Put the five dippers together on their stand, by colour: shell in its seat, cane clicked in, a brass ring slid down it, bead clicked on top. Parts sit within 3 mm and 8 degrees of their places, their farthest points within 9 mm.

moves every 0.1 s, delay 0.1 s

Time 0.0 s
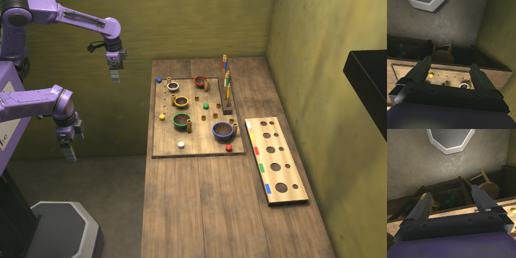C545 R392724451500600500502500600094e357629386 L414720553500600500502500600094e353625511

hold
B503500497
B512500491
B525500481
B538499471
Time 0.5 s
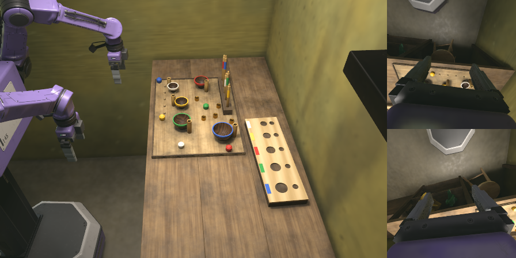C545 R394723450501600500503500600094e358629385 L418720551500600500503500600094e356625510

B548498463
B556498458
L502500498 B562498455
R499500499 B565497452
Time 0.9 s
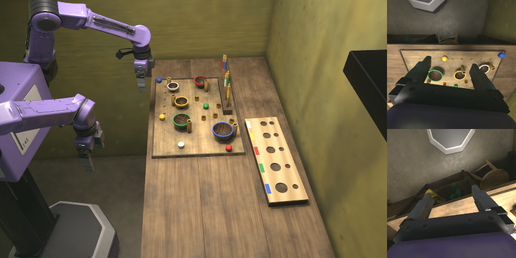C545 R414724438500600500514500599094e369629379 L449720536500600500514500599094e379625504

R500500499 B565497450
B563497453
B558498457
B551498462
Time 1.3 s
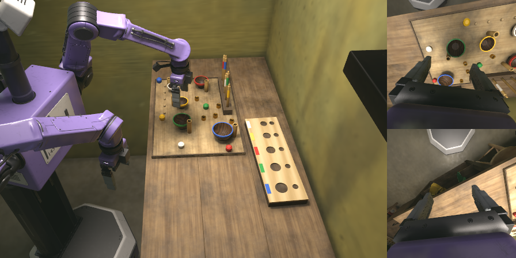C545 R436724420500600500529500596094e383629368 L486720512500600500529500596094e412625490

B542498469
B531499477
L497499501 B519499488
L497499503 B507500494
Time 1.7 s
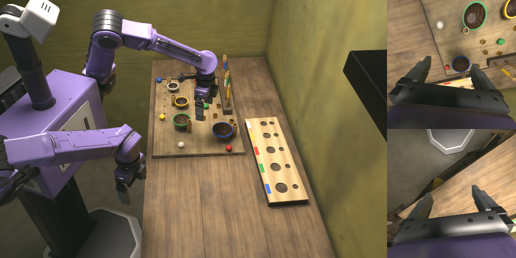C545 R449724407500600500537500593094e392629359 L505720495499600500537500593094e432625478

B500500489
B499500474
L499499499 B500500457
L501500496 B500500444
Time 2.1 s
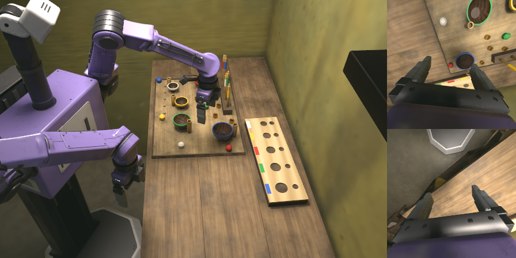C545 R446723404500600500541500591094e390629358 L507720489500600500541500591094e435625475

R501501497 L501500495 B500500435
B500500430
B500500428
B500500431
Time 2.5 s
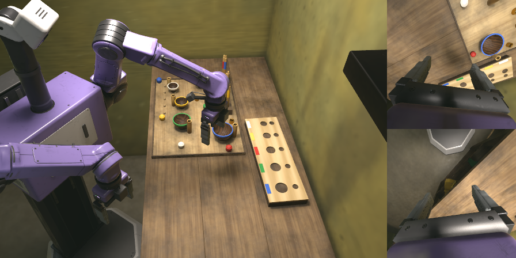C545 R436724390500600500558500581094e372629356 L512720461500600500558500581094e438625463

B500500438
B500500449
B500500462
L500500502 B500500478
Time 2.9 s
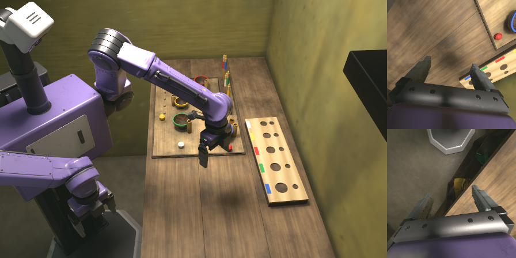C545 R424724379500600500571500570094e354629357 L511720436500600500571500570094e438625450

hold
R501500501 L501500503
hold
hold
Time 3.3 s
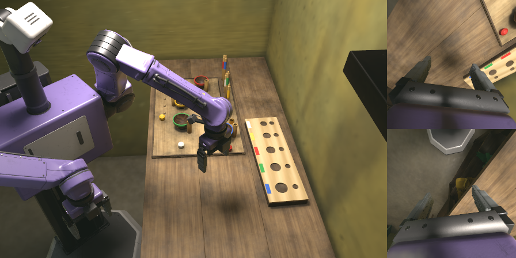C545 R422724378500600500573500568094e350629358 L511720433500600500573500568094e438625448

R500500500
hold
hold
hold
L502501507500500500460
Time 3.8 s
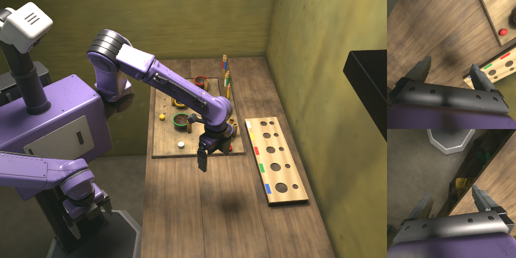C545 R422724378500600500573500568094e351629358 L511720433500600500573500568094e438625448

L505503516500498500460
R497500498 L511507533498494498460
R494500495 L517510549497489497481
R489500490 L522513562496484495500
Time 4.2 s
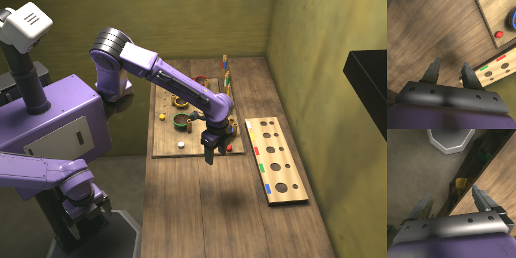C545 R422724378500600500573500568094e351629358 L513721440501600499570500571043e440625449

R483499485 L524514568495480494500e522497521
R477500479 L525514571495478493500
R473500475 L525514573496477492500
R471500473e465507488 L526514574497476491500
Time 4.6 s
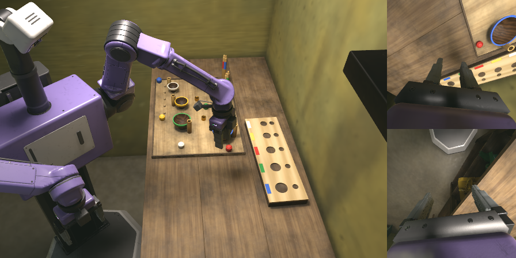C545 R416724373500600500573500568094e345630356 L521726462508599494553501585042e447623457

R471500473e464509488 L526515575498476491500
R473500475e466510489 L527516575498476491500
R476500478e469513488 L526518572498477492500
R482500483e476514488 L522521562499482493500
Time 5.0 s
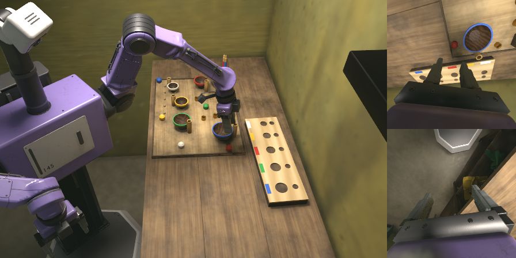C545 R407724364501600500573499568094e333632352 L530731486519598494528501596042e457624467

R487500488e482513489 L517523549500487495500
R493500493e490509493 L511520532501492496500
L506516517
L503510507
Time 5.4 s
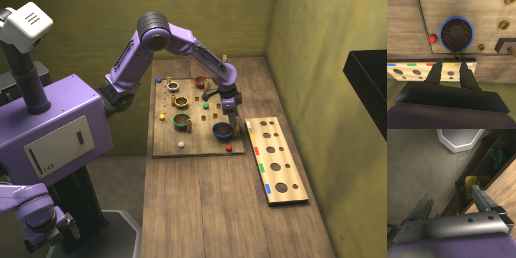C545 R402724360500600500573500568094e326637348 L535738502525597496514500599042e466627477

hold
L501502501500500500500
L500501500
hold
hold
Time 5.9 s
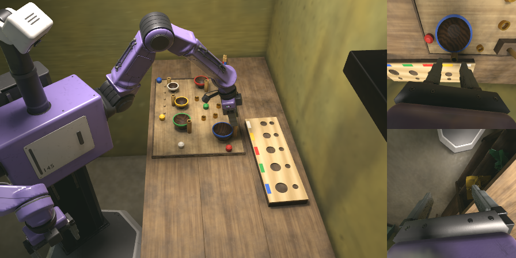C545 R402724360500600500573500568094e325637348 L536740503526597497513500599042e468628479

L500504500
L501509501
L503517502
R500500500 L504523503
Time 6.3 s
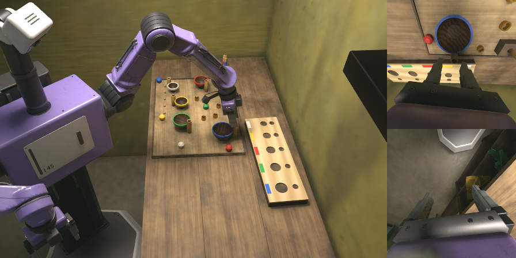C545 R402724360500600500573500568094e325637348 L536742503526597497513500599042e468629479

L504522504
L503518503
hold
L501504500500500500460
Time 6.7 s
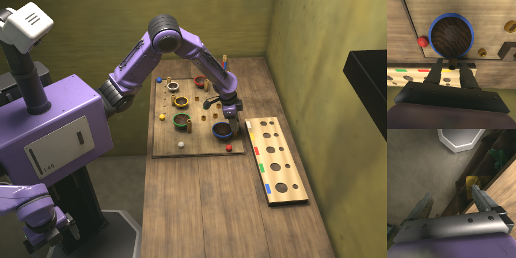C545 R402724360500600500573500568094e325637348 L537749504525597497513500599042e473632483

L500501500500500500460
L500500500500500500469
hold
L500499500
L500492500
L502483497
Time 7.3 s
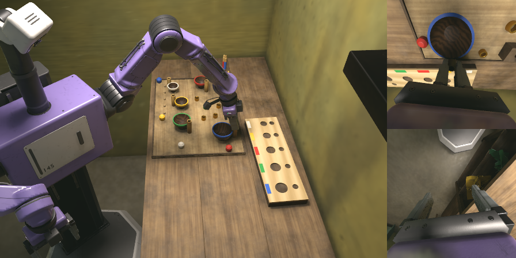C545 R402724360500600500573500568094e325637348 L537749504525597496513500599019e474632483

L507472489
L514467478
L525469462500501500500e495499463
L535476448
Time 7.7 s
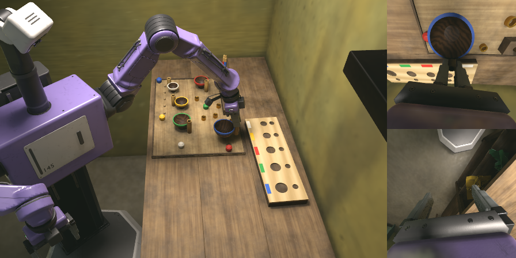C545 R402724360500600500573500568094e325637348 L539742501526597497513500599019e470630479

L542485438
L545491433500501500500
L546495432
L546496431e517529466
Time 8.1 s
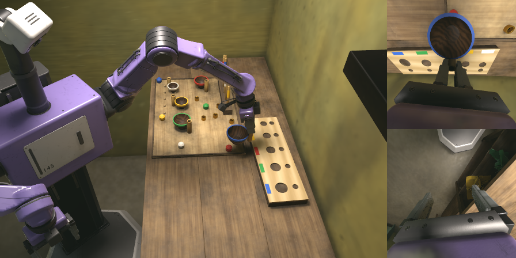C545 R402724360500600500573500568094e325637348 L552736483525597497514500599019e472634465

L546496430499501499500e518532469
L546496430e520536473
L547497430499502499500e522541478
L546499432
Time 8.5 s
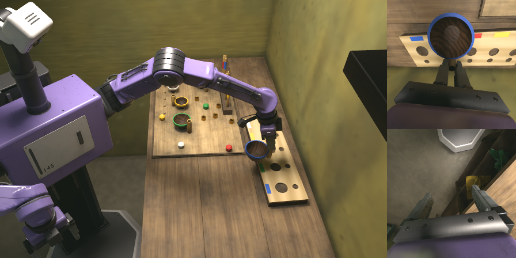C545 R402724360500600500573500568094e325637348 L567734459525597497515500599019e478644454

L541504439
L535509449
L524512466
L514512481
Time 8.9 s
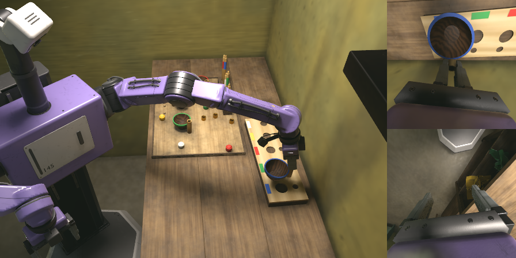C545 R402724360500600500573500568094e325637348 L581735438525597496516500599019e487660449

L507509493
L503505498
hold
hold
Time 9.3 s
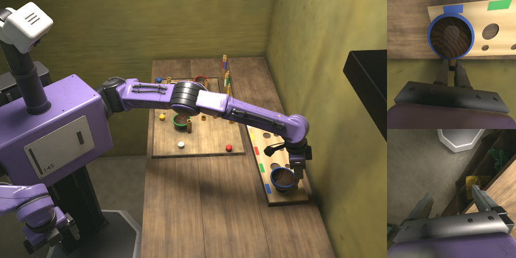C545 R402724360500600500573500568094e325637348 L585739433525597496516500599019e490667450

hold
L502503503500499500500
L504506505
L505511505500498500500
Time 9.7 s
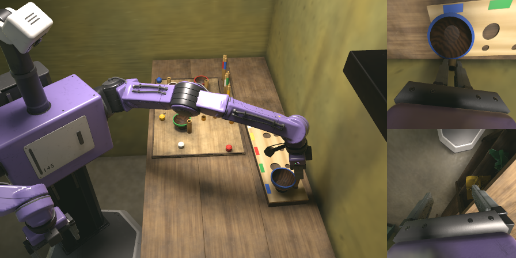C545 R402724360500600500573500568094e325637348 L585740434526597496516500599019e490668450

L505514504
L503516503
L502513501
L500509501
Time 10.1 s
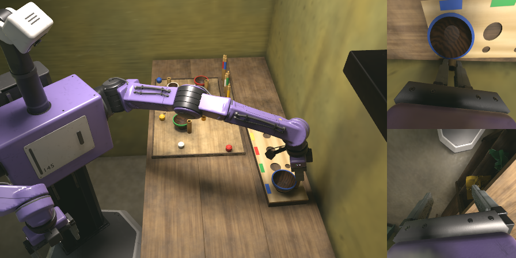C545 R402724360500600500573500568094e325637348 L587744435526597496514500599019e492671451

hold
hold
hold
L500501500500500500523
hold
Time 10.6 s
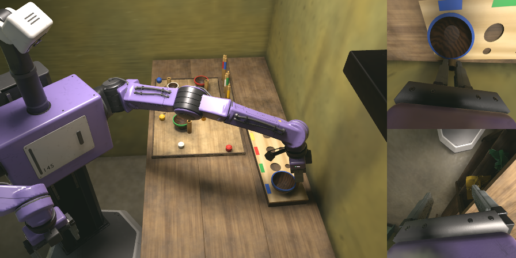C545 R402724360500600500573500568094e325637348 L586746435526597496514500599019e492672451

hold
hold
L500498500
L499491500
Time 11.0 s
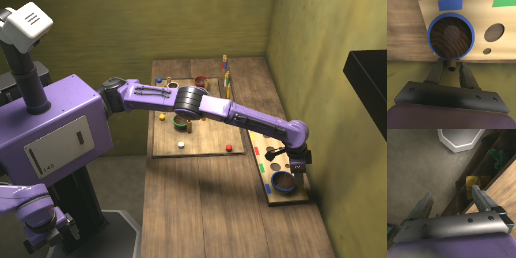C545 R402724360500600500573500568094e325637348 L587746435526597496514501599042e492673451

L498483502
L490475507500502500500
L481471515500504500500
L465473527500511500500e473443498
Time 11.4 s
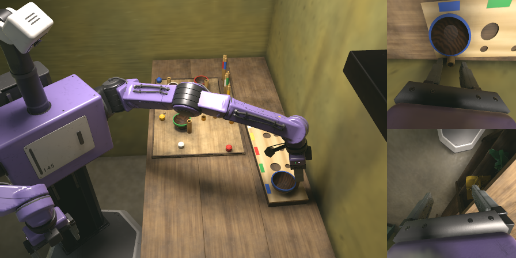C545 R402724360500600500573500568094e325637348 L585741436526597495515501599042e491669451

L451479537501517500500e467435506
L441487544501523500500e465435517
L436494548501527501500e467440529
L434500549500529501500e470448538
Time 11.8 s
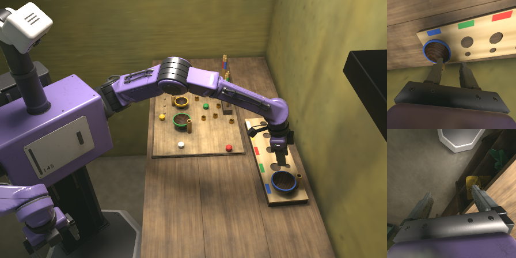C545 R402724360500600500573500568094e326637348 L570734448525596491534500594042e481648452

L434503549500530501500e472456545
L434504548500530501500
L434504548501530501500
L433504548501530501500e471474550
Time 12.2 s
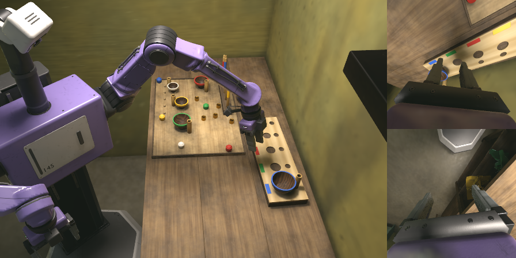C545 R402724360500600500573500568094e326637348 L548734465521596483563500577042e471632466

L433505548501530501500e471479536
L433505549500530501500e473484520
L434504549500530501500e477488506
L435503549500530501500e481491497
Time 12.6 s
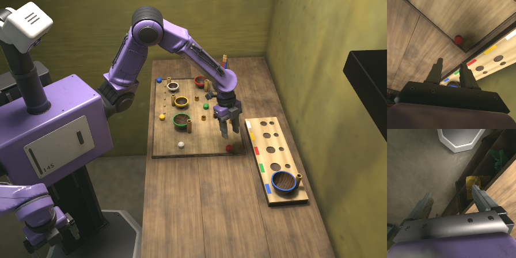C545 R402724360500600500573500568094e325637348 L526735481514596478586500552042e461624480

L435504549500530501500e488495490
L435506549501529501500e496499486
L436508549501527501500e506503483
L444511543501521500500e514507486
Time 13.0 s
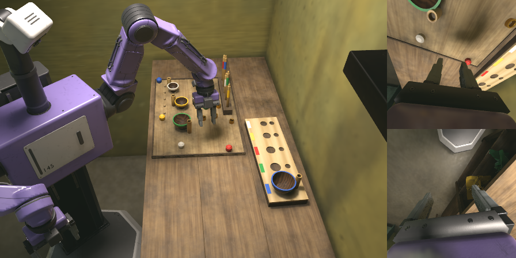C545 R402724360500600500573500568094e325637348 L505737497505596474598500520042e456622479

L454513536500514500500e521510489
L469514524e521511494
L482513515501503501500e518510496
L492509508e512507498
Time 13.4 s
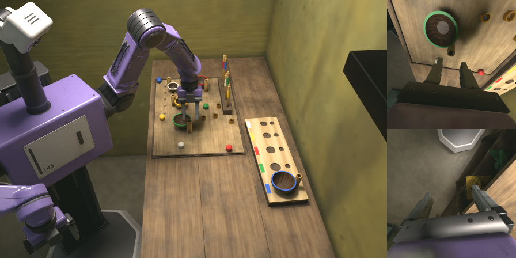C545 R402724360500600500573500568094e325637348 L490741508502596473600500505042e461624476

L497506504e507504499
hold
hold
hold
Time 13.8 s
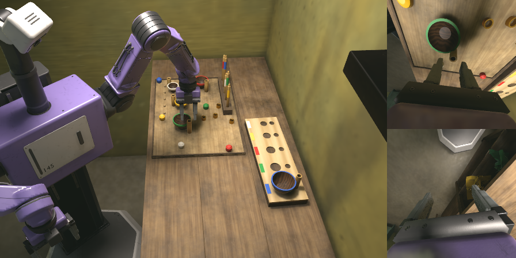C545 R402724360500600500573500568094e325637348 L489743509501597474600500504042e464626475

L501507501
L501514502
L501520502
L501521503
L501515502
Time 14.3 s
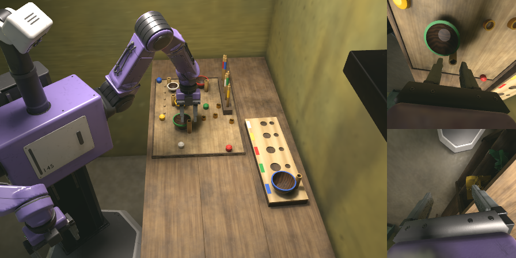C545 R402724360500600500573500568094e325637348 L489747510501597474600501504042e466627478

L500508501500501500460
L500502500500501500460
L500500500500500500460
hold
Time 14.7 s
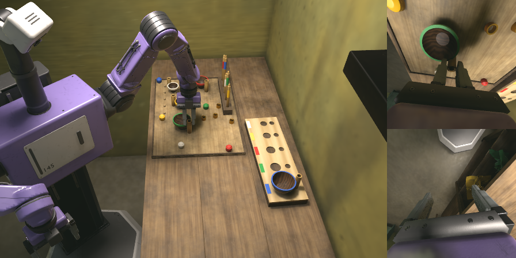C545 R402724360500600500573500568094e325637348 L489751510500597474600501504019e469629481

L500499500
L500492500
L502484499e492495487
L510475494500498500500e488493479
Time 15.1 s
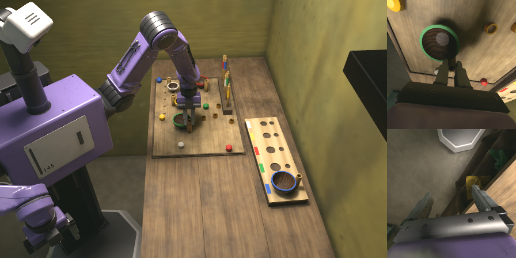C545 R402724360500600500573500568094e325637348 L490750510501597474600501504019e468628481

L522470488500496500500e486494475
L539472478500491500500e489496473
L553477471500486500500e495501475
L564485465500482500500e504506477
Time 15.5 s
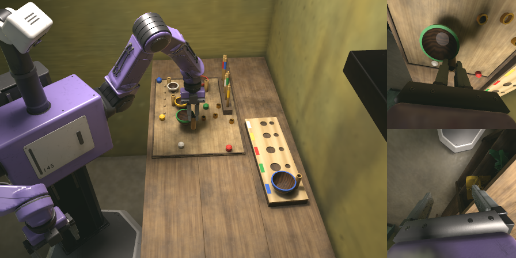C545 R402724360500600500573500568094e325637348 L496741507502597474600500509019e464626473

L569491463499480499500e510510480
L571495461499479499500e515514482
L571497461499478499500e517517483
L571498461499478499500e519519483
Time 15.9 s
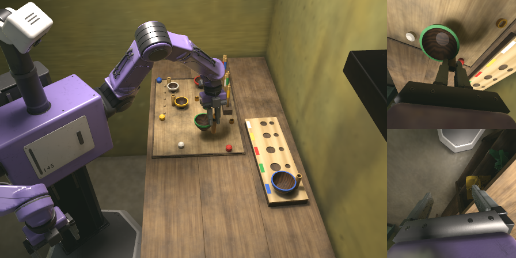C545 R402724360500600500573500568094e325637348 L517737495507597476596501529019e467629466

L571498461499478499500e521522483
L572498461500478499500e523525483
L572498461500478499500e524528484
L572499461500478499500e525532486
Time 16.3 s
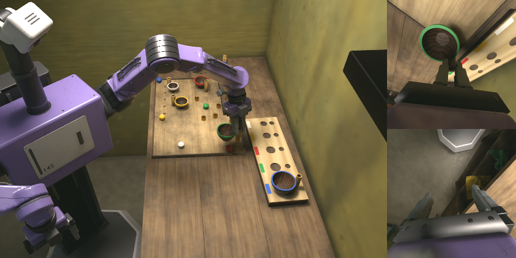C545 R402724360500600500573500568094e325637348 L541737482513597478585501552019e474636460

L571499462500478499500e526536488
L571501462499479499500e527541491
L569503464499480498500
L561508468499484498500
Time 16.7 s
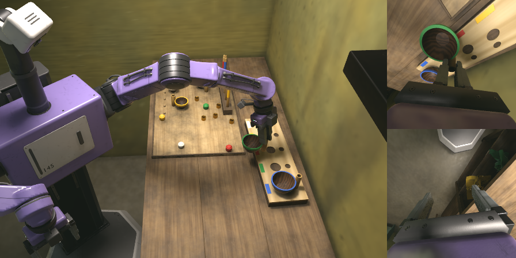C545 R402724360500600500573500568094e325637348 L564736469517597482570501572019e482648455

L550511474500489499500
L534512483500494499500
L520511491
L509508497
